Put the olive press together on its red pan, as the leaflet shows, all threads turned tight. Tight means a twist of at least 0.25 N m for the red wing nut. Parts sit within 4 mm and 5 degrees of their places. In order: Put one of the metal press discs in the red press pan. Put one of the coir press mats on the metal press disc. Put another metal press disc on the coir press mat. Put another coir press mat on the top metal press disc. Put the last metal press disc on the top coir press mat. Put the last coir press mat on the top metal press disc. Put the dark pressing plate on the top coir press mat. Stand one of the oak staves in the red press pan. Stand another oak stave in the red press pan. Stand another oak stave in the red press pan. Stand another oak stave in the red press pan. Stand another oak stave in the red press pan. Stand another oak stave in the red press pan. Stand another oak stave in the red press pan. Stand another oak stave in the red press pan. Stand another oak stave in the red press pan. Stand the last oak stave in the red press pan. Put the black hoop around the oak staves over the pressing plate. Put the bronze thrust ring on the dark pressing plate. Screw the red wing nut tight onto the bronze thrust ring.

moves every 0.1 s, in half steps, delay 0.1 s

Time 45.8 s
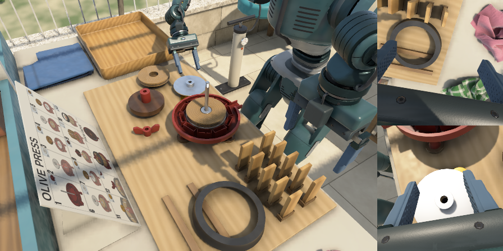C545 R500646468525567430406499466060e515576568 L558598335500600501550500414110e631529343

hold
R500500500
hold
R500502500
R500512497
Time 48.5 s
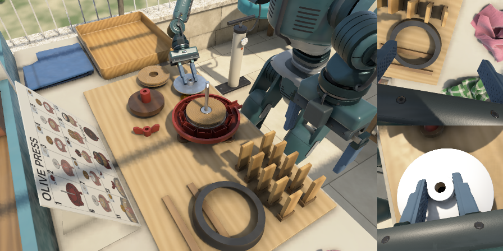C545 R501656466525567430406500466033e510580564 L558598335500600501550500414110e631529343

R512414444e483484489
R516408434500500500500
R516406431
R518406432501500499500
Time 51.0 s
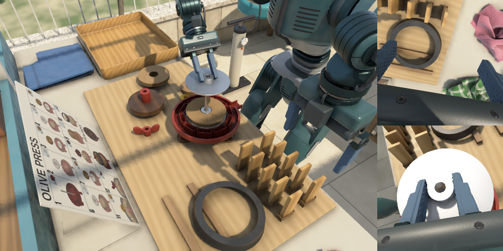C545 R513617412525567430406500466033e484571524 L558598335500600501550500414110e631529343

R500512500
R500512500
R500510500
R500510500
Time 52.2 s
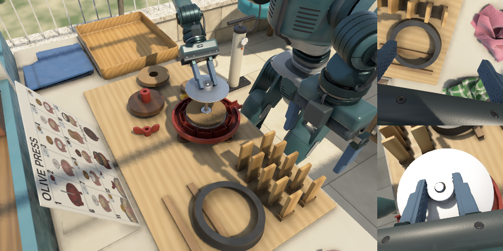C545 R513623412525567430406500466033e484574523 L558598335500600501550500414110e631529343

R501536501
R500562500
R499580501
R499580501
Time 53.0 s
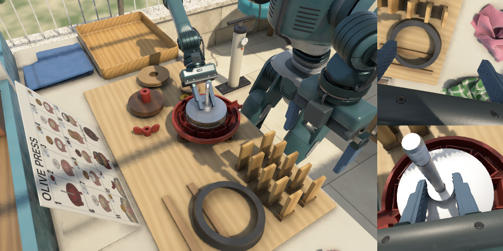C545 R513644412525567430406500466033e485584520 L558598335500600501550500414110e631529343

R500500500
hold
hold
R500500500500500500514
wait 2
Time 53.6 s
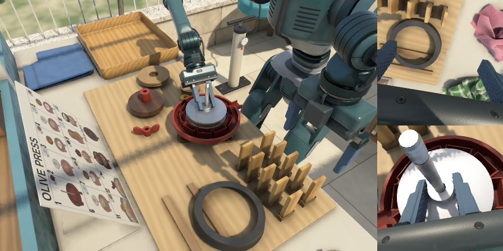C545 R513644412525567430406500466042e485584520 L558598335500600501550500414110e631529343

hold
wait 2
R499494507
R497484514
R491468525
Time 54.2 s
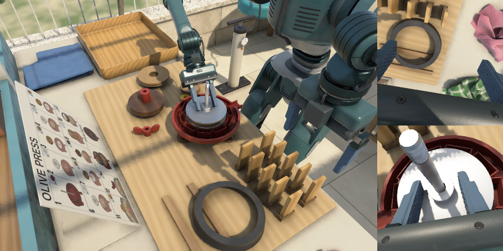C545 R513644413525567430406500466047e485583522 L558598335500600501550500414110e631529343

R484456535
R474456548e514466557
R463466559501500499513e522476568
R449484567e530492577
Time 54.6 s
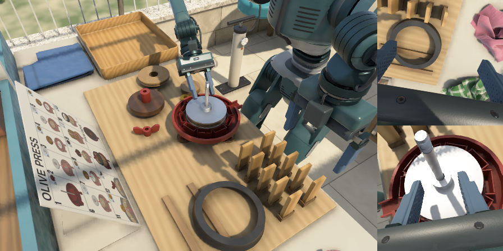C545 R509635421525567430406500466047e488578533 L558599335500600501550500414110e631529343

R437498573500500500500e536504574
R429512576e538510567
R424516577e535506555
R423518579
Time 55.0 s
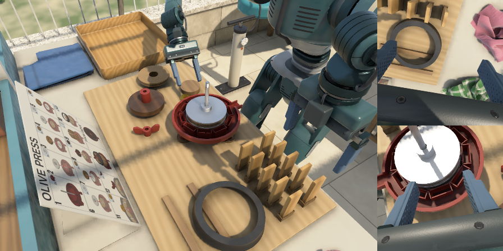C545 R496635437525567430406501467060e495579548 L558599335500600501550500414110e631529343

R423518579
R423518579
R423518579
R423518576
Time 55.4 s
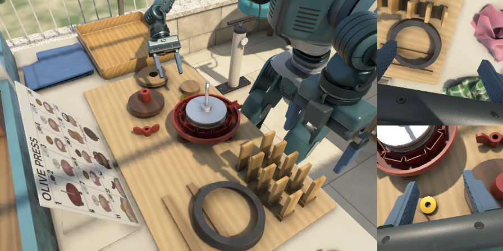C545 R480639453525567430406501467060e501579555 L558598335500600501550500414110e631529343

R424518577
R423518579
R423518579
R427516572
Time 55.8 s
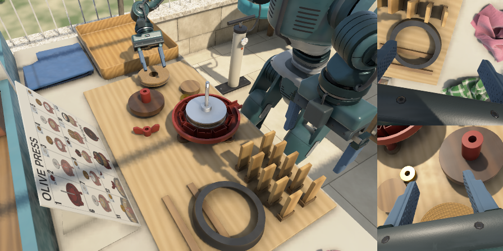C545 R464643470525567430406501466060e502581556 L558598335500600501550500414110e631529343

R437514562e490502487
R454510545e492500489
R470506529e494500491
R486506514
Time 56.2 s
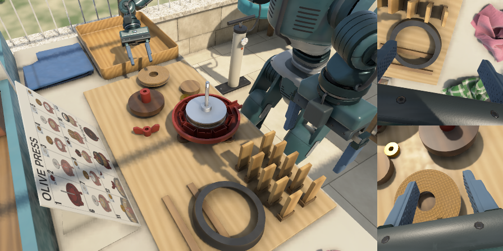C545 R453645482525567430406501466060e500581553 L558598335500600501550500414110e631529343

R496502504
hold
hold
R501510496499500501500
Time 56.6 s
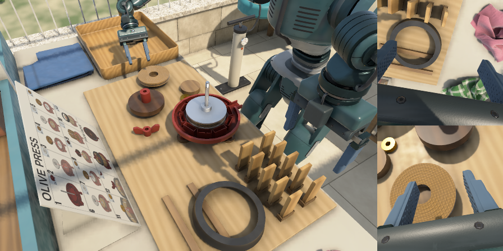C545 R452645483525567431406501466060e500581553 L558598335500600501550500414110e631529343

R504524493
R509544489
R510554487
R507556490
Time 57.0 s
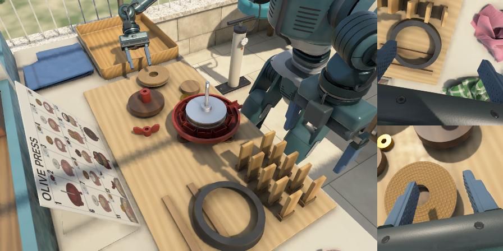C545 R453653481525567430406500466060e499584551 L558598335500600501550500414110e631529343

R506546494499500501500
R501530499
R500516500
hold
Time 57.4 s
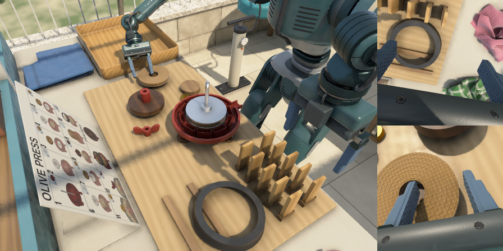C545 R454660480525567430406499466060e498587549 L558598335500600501550500414110e631529343

R500502500
hold
R500500500500500500460
R500500500500500500460
R500500500500500500460
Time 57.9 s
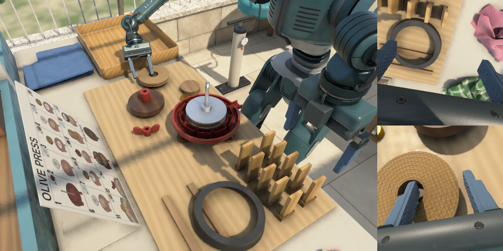C545 R454661480525567430406499466052e498588549 L558598335500600501550500414110e631529343

R500500500500500500460
R500502500500500500490
R500502500500500500490
R500502500500500500490
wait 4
R500494500
R501484499
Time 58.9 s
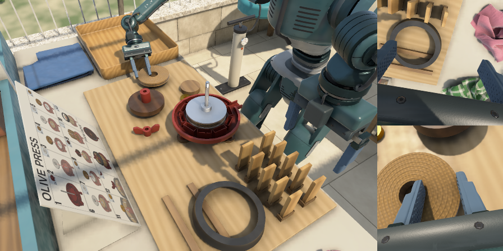C545 R454660480525566430406499466043e498587549 L558598335500600501550500414110e631529343

R507466487
R519452473
R530442456
R540438444501500499500
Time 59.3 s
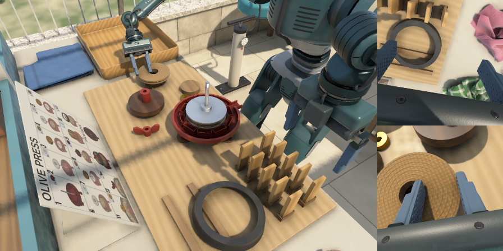C545 R456653477525567430406499466043e500584552 L558598335500600501550500414110e631529343

R547436431
R552434427e500474506
R553434425
R552434427
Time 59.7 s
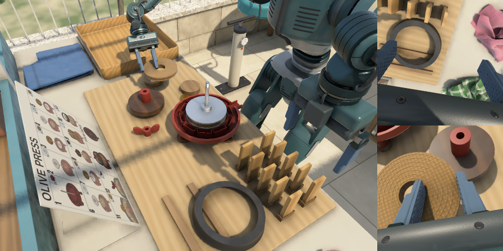C545 R466640462525567430406500467043e500579553 L558599335500600501550500414110e631530343

R552436427
R550436425
R552436424
R552436424
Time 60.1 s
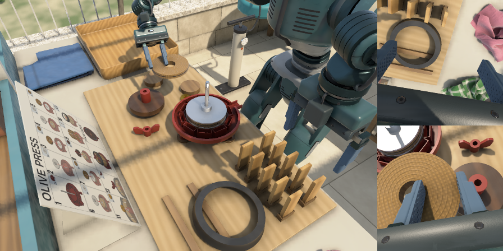C545 R476627447525567430406500467043e496576549 L558598335500600500550500414110e631530343

R553438425501500499500
R553440425
R553450423e471470447
R554462418
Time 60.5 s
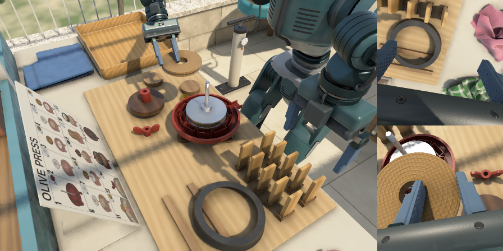C545 R487614431525567430406500467043e491571540 L558598335500600500550500414110e631529343

R556480417
R556496420
R546508433
R533518451
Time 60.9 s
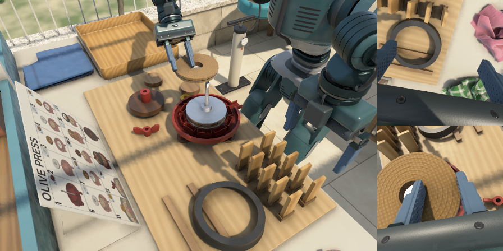C545 R498610414525567430406500466043e485568525 L558599335500600501550500414110e631529343

R519536473
R509554489
R501568499e497524491
R500576503e499526493
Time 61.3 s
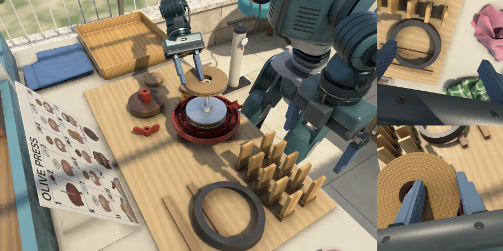C545 R502619408525567430406500466043e484571520 L558598335500600501550500414110e631529343

R503574503
R503564503
R504544501
R504526501
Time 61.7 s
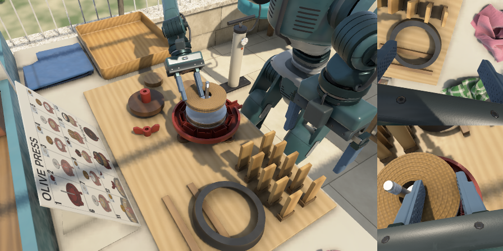C545 R502634409525567430406500466043e484577519 L558598335500600501550500414110e631529343

R501512501
hold
hold
hold
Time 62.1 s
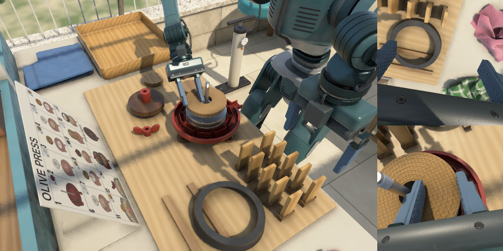C545 R502636409525567430406500466043e484578519 L558598335500600501550500414110e631529343

R501500499
R503504500
R504508501
R504512501
R501514501
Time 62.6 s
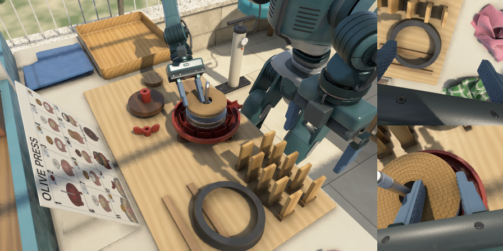C545 R503637409525567430406500466043e484578519 L558598335500600501550500414110e631529343

R500516500
R499514499
R500510500
hold
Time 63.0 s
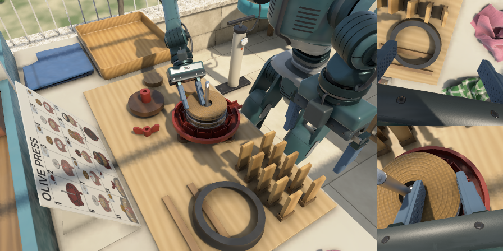C545 R503640409525567430406500466043e484580518 L558598335500600501550500414110e631529343

hold
hold
R499500499500500500510
R499500499500500500509
R499500499
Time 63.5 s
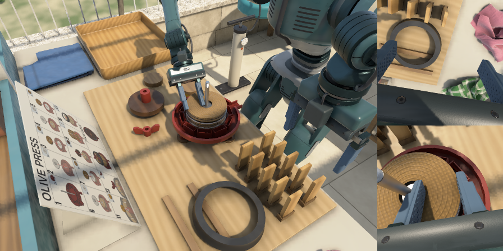C545 R503641409525567430406500466048e484580518 L558598335500600501550500414110e631529343

hold
R497500500
hold
hold
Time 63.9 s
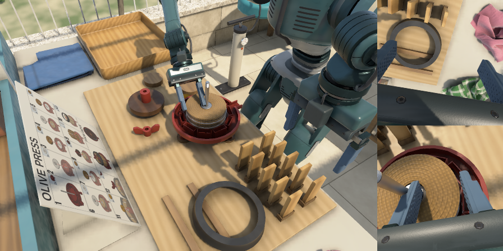C545 R503640409525567430406500466052e484580518 L558598335500600501550500414110e631529343

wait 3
R499494501
R497484506
R493466513
R487452521
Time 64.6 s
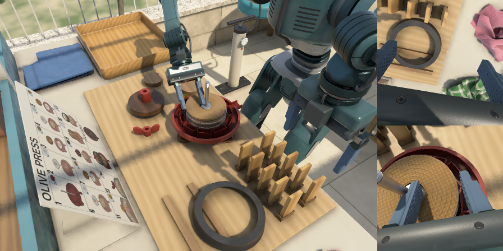C545 R502638410525567430406500466052e484579520 L558598335500600501550500414110e631529343

R474446534
R459452543500500500513
R443478550
R427502555
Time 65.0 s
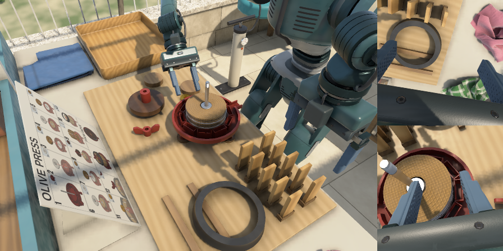C545 R496628417525567430406500467058e487576530 L558598335500600501550500414110e631529343

R419522557e517516540
R413530557e514514531
R410534557
R412534556
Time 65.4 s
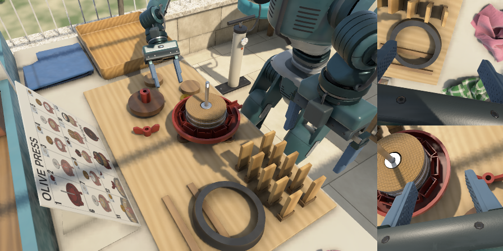C545 R479633429525567430406500467065e489580537 L558599335500600501550500414110e631530343

R418530553499500501500
R427528549
R447520535
R467514521
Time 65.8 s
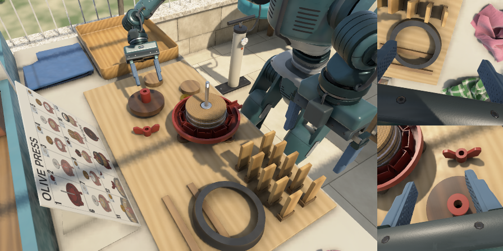C545 R463639440525567430406500467065e490584538 L558598335500600501550500414110e631529343

R483506508
hold
hold
hold
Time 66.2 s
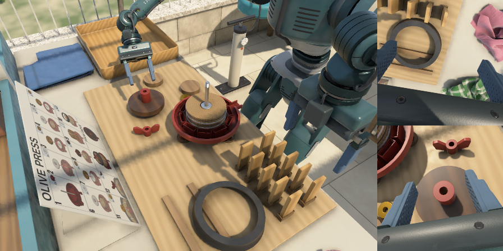C545 R460640442525567430406500466065e490584538 L558598335500600501550500414110e631529343

R503512497
R504526493
R506544492
R504554490
R503556494
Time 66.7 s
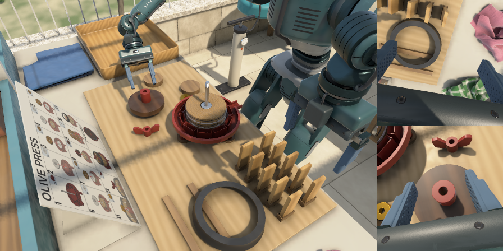C545 R460646441525567430406500466065e490588536 L558598335500600501550500414110e631529343

R500548497
R500532500
R500518500
R500508500
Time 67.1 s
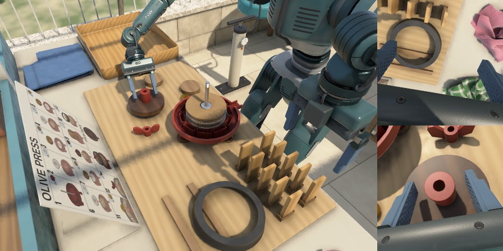C545 R461655440525567430406500466065e490591534 L558598335500600501550500414110e631529343

hold
hold
R500500500500500500460
R500500500500500500460
R500500500500500500460
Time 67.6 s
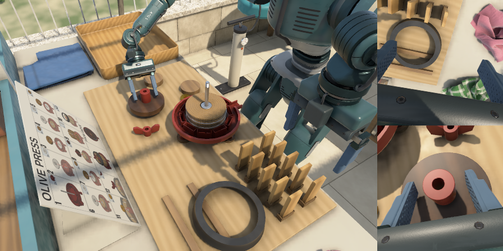C545 R461656440525567430406500466060e490591534 L558598335500600501550500414110e631529343

R500500500500500500460
R500500500500500500460
R500498500500500500462
hold
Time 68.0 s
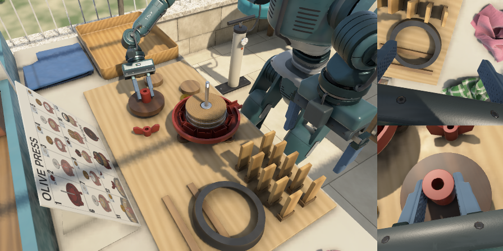C545 R461656440525567430406500466035e490591533 L558598335500600501550500414110e631529343

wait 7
R500490500e497488500
R501480499
R507460496
R520446492
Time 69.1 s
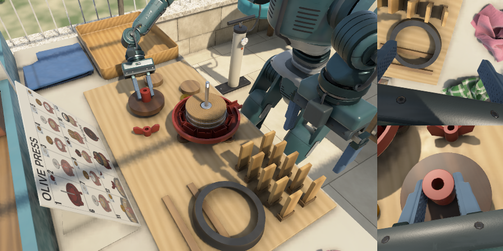C545 R461654440525567430406500466035e490589534 L558598335500600501550500414110e631529343

R533430485
R547420476
R555414471
R560414469
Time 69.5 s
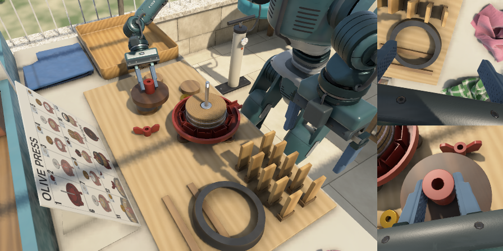C545 R468639436525567430406500467035e490582538 L558598335500600501550500414110e631529343

R561414471
R562414469
R561414468e494458494
R561416468
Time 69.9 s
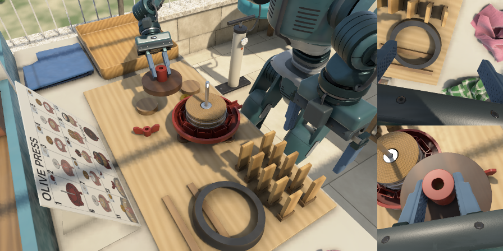C545 R481622429524567430406500467035e490574538 L558598335500600501550500414110e631529343

R565424467
R570434465500498500500
R575452460
R581468457
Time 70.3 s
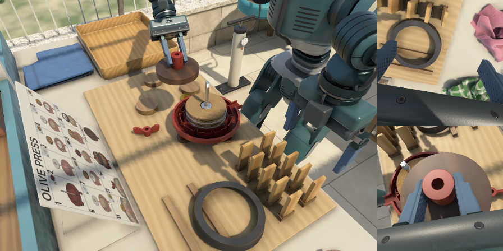C545 R494607422525567430406500466035e488567534 L558598335500600501550500414110e631529343

R582486458
R572498462
R553508474500500497500
R531512483e495490474
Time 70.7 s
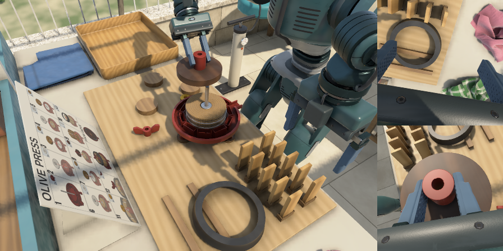C545 R510605413525567430406500466035e485564525 L558598335500600501550500414110e631529343

R514512494
R504508499
hold
hold
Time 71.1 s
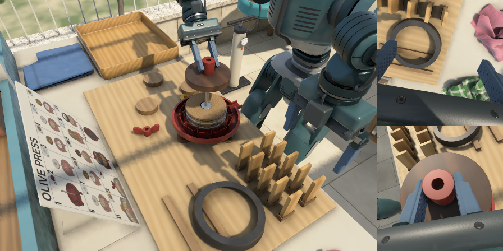C545 R513607412526567430406501466035e485563523 L558598335500600501550500414110e631529343

hold
R500498500
R500502500
R500506500
R500508500
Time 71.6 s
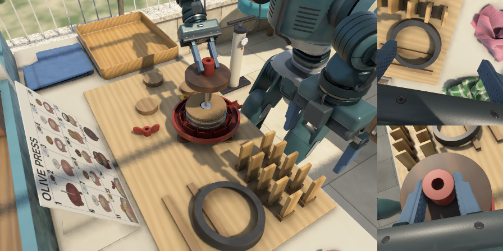C545 R513608412526567430406500466035e485563523 L558598335500600501550500414110e631529343

R500508500
R501508501
R501508501
R501508501
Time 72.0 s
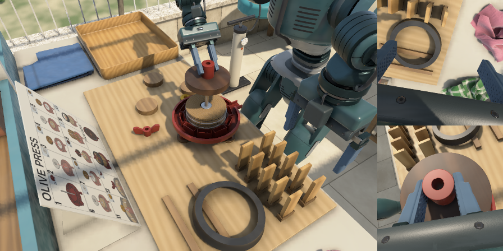C545 R513610412526567430406500466035e485564523 L558598335500600501550500414110e631529343

R499508501
R499510501
R500510500
R500508500
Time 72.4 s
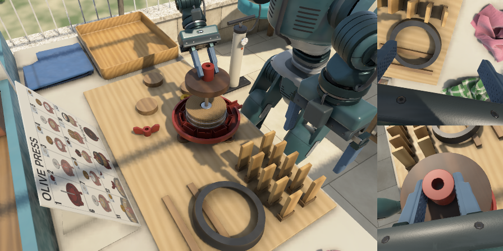C545 R513613412526567430406500466035e485566523 L558598335500600501550500414110e631529343

R500506500
R500508500
R501510501
R501508501
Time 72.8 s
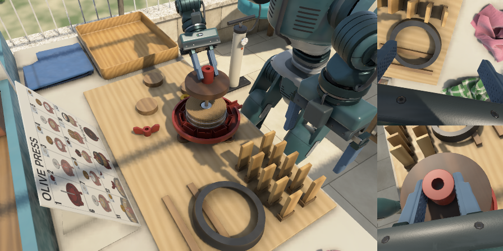C545 R513615412525567430406500466035e484566523 L558598335500600501550500414110e631529343

R500510503
R500498500500500500500
hold
hold
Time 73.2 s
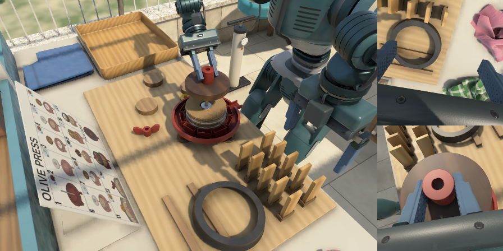C545 R513615412525566430406500466035e485567523 L558599335500600501550500414110e631529343

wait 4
R501500501500500500500
R503502503
R503506503
R501508501
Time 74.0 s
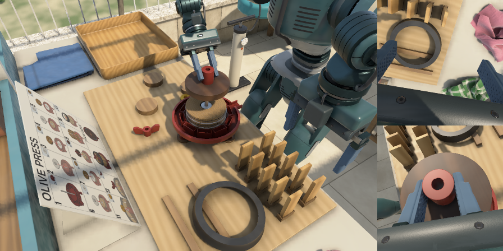C545 R513615412525567430406500466035e484567523 L558598335500600501550500414110e631529343

R500504500
hold
hold
hold
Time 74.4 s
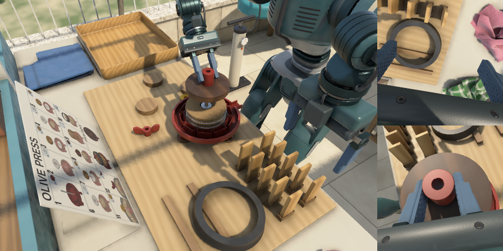C545 R513616412525567430406500466035e484567523 L558598335500600501550500414110e631529343

R500510500
R500526500
R500550503
R500562503
R501560501
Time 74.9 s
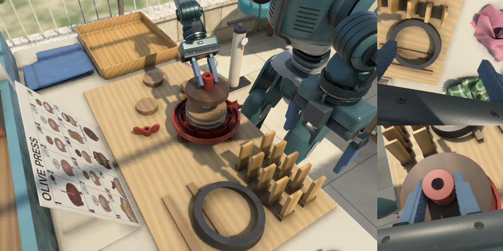C545 R513624412525567430406500466035e484572522 L558598335500600501550500414110e631529343

R500546500
R500528500
R500512500
R501502501
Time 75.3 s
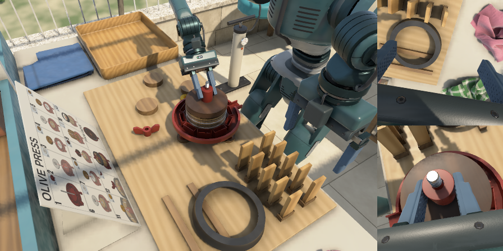C545 R513633412525567430406500466035e484575521 L558598335500600501550500414110e631529343

hold
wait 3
Re500492497 Le500500500
R501500501
hold
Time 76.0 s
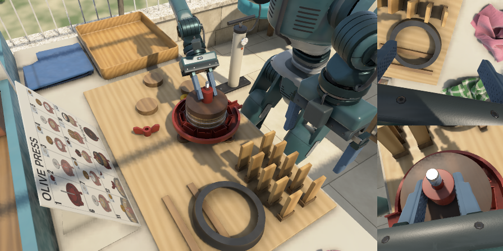C545 R513633412525567430406500466035e484575521 L558598335500600501550500414110e631529343

hold
R500502500501500499512
hold
hold
